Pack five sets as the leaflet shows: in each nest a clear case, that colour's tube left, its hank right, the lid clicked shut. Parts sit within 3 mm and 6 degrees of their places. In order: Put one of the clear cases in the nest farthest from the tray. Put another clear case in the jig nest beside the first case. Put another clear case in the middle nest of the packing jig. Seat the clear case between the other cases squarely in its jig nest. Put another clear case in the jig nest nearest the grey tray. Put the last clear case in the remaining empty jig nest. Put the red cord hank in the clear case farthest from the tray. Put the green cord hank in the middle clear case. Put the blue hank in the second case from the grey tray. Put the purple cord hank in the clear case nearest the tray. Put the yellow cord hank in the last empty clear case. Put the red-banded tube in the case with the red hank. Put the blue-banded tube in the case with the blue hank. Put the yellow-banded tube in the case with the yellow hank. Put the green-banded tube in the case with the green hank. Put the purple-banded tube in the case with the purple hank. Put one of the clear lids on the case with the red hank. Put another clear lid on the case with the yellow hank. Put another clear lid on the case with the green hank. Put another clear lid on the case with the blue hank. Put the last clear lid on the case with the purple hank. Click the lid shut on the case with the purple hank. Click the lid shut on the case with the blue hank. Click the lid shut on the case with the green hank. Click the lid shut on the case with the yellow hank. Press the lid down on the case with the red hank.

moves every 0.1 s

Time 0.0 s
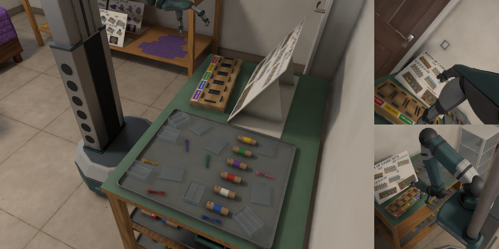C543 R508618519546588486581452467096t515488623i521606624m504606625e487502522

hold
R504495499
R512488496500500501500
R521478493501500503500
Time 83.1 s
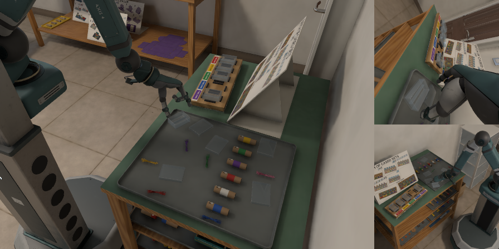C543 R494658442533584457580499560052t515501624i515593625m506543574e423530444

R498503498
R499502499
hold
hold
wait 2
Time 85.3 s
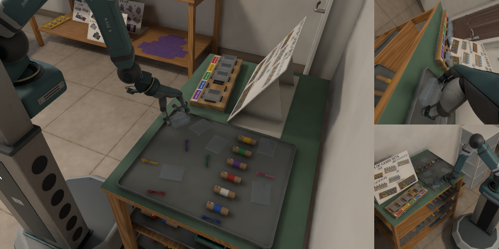C543 R494667441533583456580500560043t515507624i515586625m506543572e431537444

R501500500503503502500t500505500m500500497
R502499500505506503500t500505500i501495500m500500497
R503499499507507504500m500500497
R503499499507507504500m500500497
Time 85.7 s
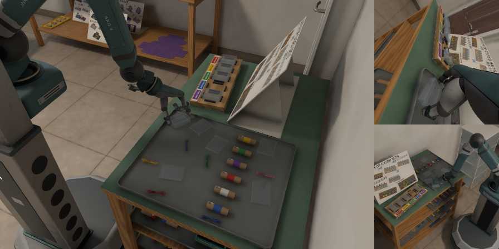C543 R494668441526588460584499554042t515507624i515585625m506543569e430536444

R503499499507508505500
R504499499508509505500
R504499499509511505500
R504500499511513505500
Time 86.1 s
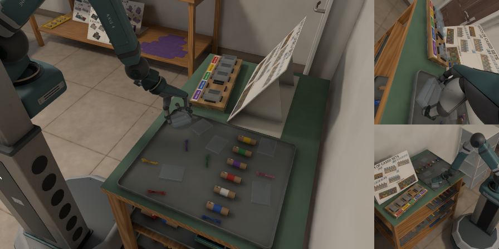C543 R495667441515594468591500542042t515507624i515585625m506543567e430535443

R504499498512515504500
R503500498512515504500
R503500498511515503500
R502500499511515503500
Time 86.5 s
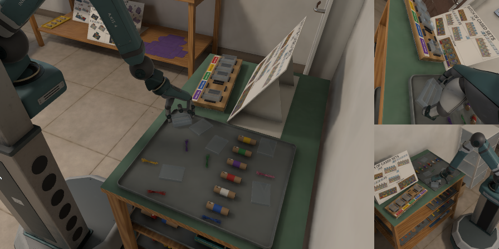C543 R496667441505598482598499521042t514507624i515585625m506543567e430535442

R502500498511515502500t502505500i500496500m500501500
R502500498511516501500
R501500497511516501500
R500500498511516500500
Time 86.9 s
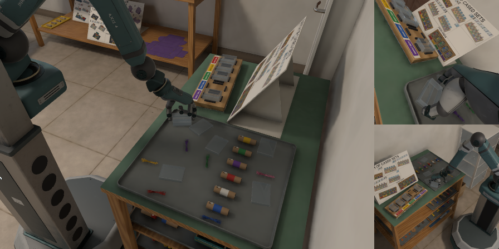C543 R497667441500600498600500499043t516507624i515586625m506544567e430535441

R500500498510515499500
R499500498509513499500
R499500498508511499500
R499500499507510499500
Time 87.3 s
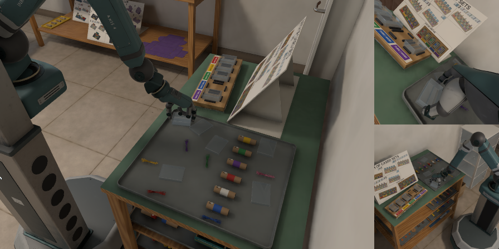C543 R497667441502599510598500481043t516507624i515586625m506544567e430535440

R500500499507509499500
R500500498506509499500t500504500i500496500
R499500498504506499500t500501500i500499500
Rt500499500i500501500
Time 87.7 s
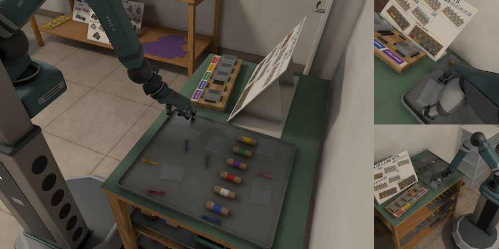C543 R497667441505598517596500471043t516507624i515586625m506544567e430535439

Rt500498500i500502500
Rt500498500
hold
Rt500505500i500495500m500499507
hold
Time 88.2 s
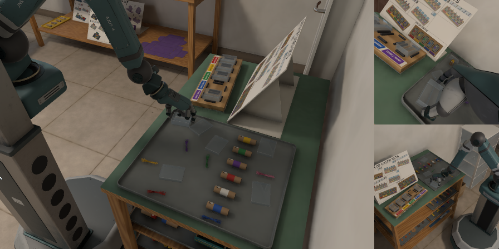C543 R497667441505598517596500471044t516506624i515587625m506544569e430535439

Ri500499500
Rt500503500i500496500m500500501
Rt500504500i500494500m500500497
R500495501
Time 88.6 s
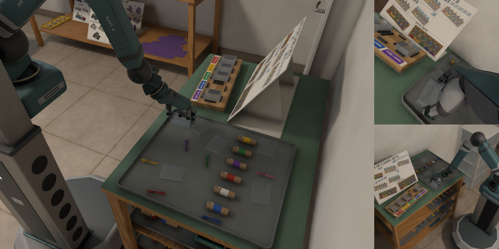C543 R497667441505598517596500471042t516507624i515586625m506543572e430535439

R500490501t500505500m500500497
R500483500m500500497
R500480500
R500480500
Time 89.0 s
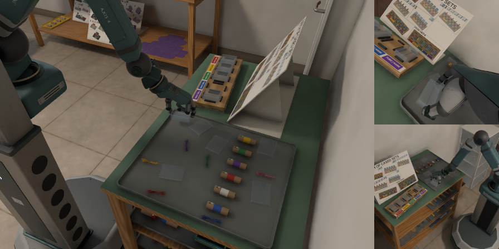C543 R497660441505598517596500471042t516507624i515585625m506543569e425531439

R500483500m500501498
R500490500
hold
hold
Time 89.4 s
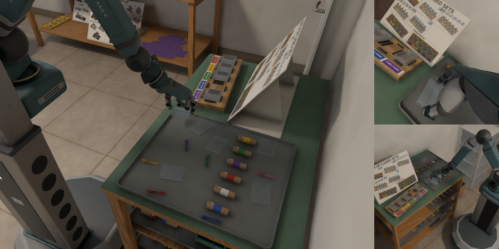C543 R497657441505598517596500471043t516507624i515585625m506544567e422529440

R506492507501499500500
R512485516502499499500
R522481528504499498500
R529484538506500497500
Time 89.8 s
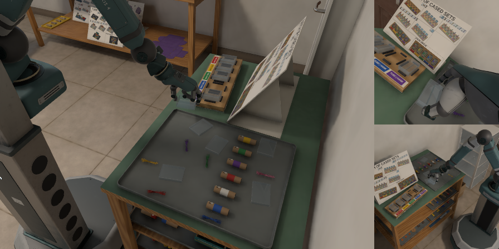C543 R503651449507598521596499472043t516507624i515585625m506544567e421528442

R536488545509501496500
R538493549510502496500
R539498550511503496500
R538503550511503497500
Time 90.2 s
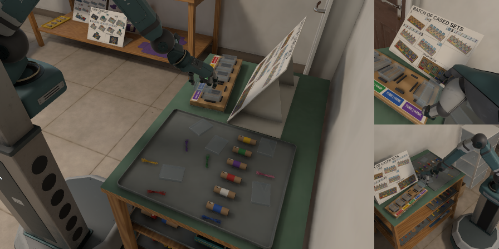C543 R519649468512593533595499469043t516507624i515585625m506544567e426532449

R535507546510503497500
R529510539508502498500
R520510527506501498500
R511509516
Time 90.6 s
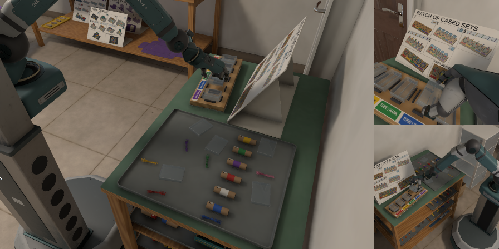C543 R529652482515590542594500467043t516507624i515585625m506544567e434541455

R505506507
R503503504
hold
hold
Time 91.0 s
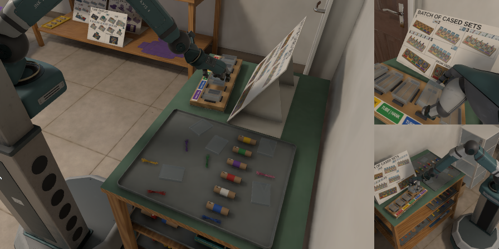C543 R530654484515589543594500467043t516507624i515585625m506544567e436543456

R500500500
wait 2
R500507500
R500513500
R500516500
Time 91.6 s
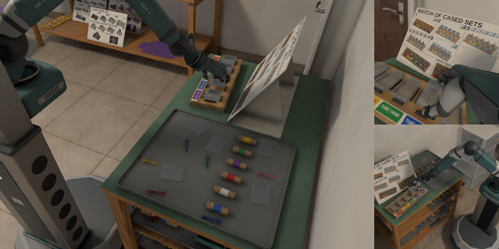C543 R530656484515589543594500467043t516507624i515585625m506544567e437545456

R499514500
R500510501
R501507502501500500500
R501505503
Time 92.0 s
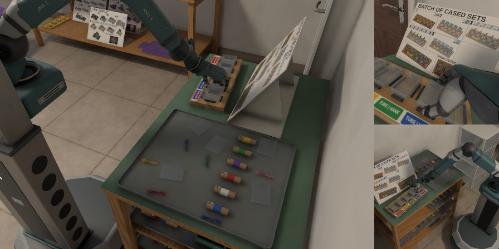C543 R531661484515589543594500467043t516507624i515585625m506544567e439548457

R501504503
hold
R500501501
hold
Rt499505500
Rt499504500i501496500
Rt500501500i500499500
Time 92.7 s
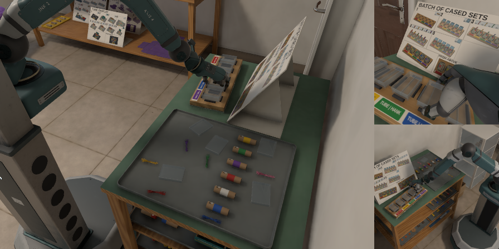C543 R531662485515589543594500467044t516507624i515586625m506544567e440549457

Rt500499500i500501500
Rt500497500i499503500
Rt500496500i500504500
hold
Rt500499500m500500503
Rm500499505
R500498500m500499505
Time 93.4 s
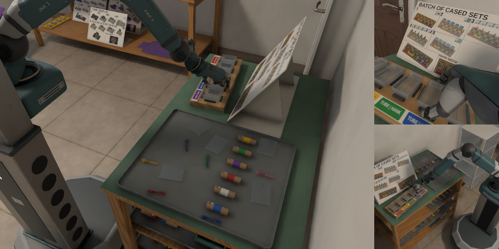C543 R531662485515589543594500467049t515503624i515590625m506544571e440549457

R500489499m500500504
R499479494500501500500
R497477474498502500500
R495483453495503500500t500501500i500499500
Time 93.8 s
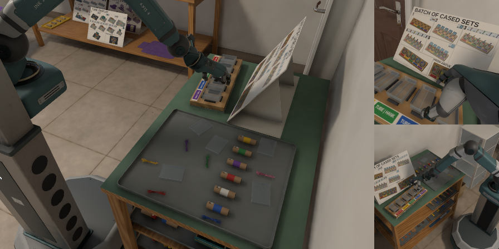C543 R530655479516590541594499465049t515503624i515590625m506544574e436544455

R493489439493503500500
R493492435491502501500
R493494433490502501500
R493496431489501502500
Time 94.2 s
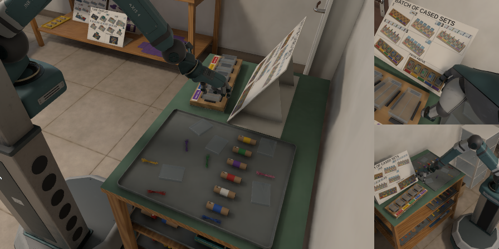C543 R527652452517594529592495462048t515504624i515589625m506544574e433539445

R493497430489501502500
R493497431489501503500
R493498431489501503500
R493500430489500504500
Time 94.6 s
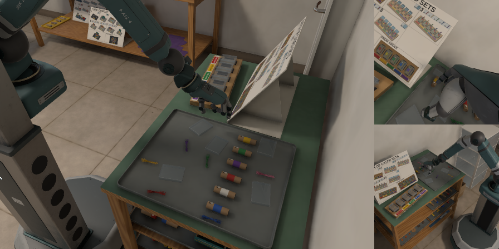C543 R524651424513598515592493462048t515504624i515589625m506544574e431537435

R493501430490500504500
R493502430490500505500
R493502430490500505500
R492503430490499505500
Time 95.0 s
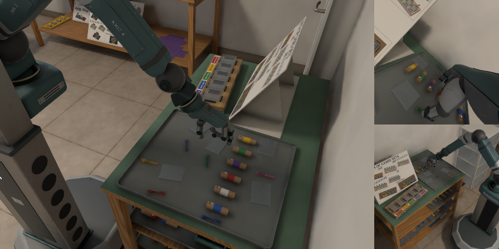C543 R522652396506600501593495464048t515504624i515589625m506544574e430539424

R492505431491499505500
R493506430491499505500
R493508430492500505500
R493510432493500505500
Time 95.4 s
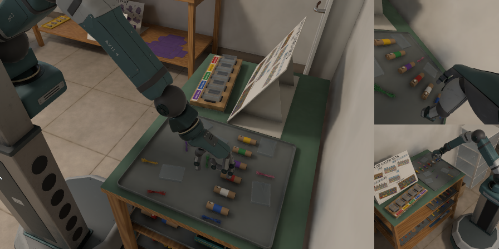C543 R519655368499599490594497465048t515504624i515589625m506544574e431545413

R493512438494500505500
R493513447495500504500
R495512462497501502500
R497509477
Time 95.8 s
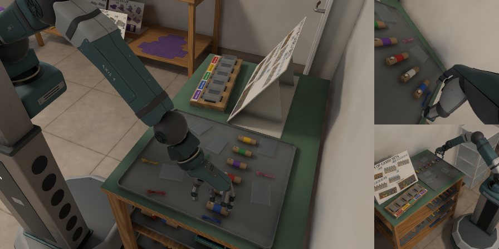C543 R517660349494599485593500464048t515504624i515589625m506544574e432553403

R498505488499501500500
R498502494
R499501497
hold
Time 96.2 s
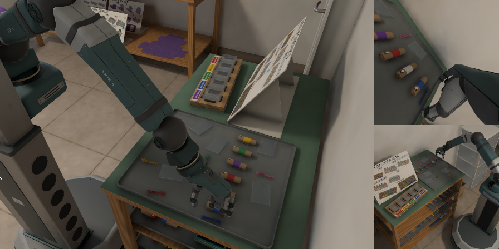C543 R516661347494599484593500464048t515504624i515589625m506544574e433555401

R500500499
hold
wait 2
R501510500
R501520499
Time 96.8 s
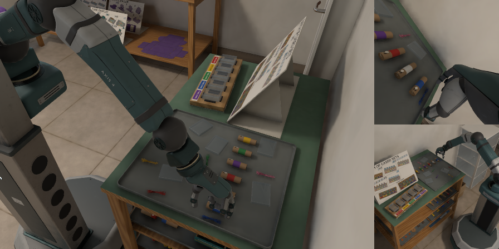C543 R516662346494599484593500464048t515504624i515589625m506544574e433556401

R501524499
R501519499
R500511500
hold
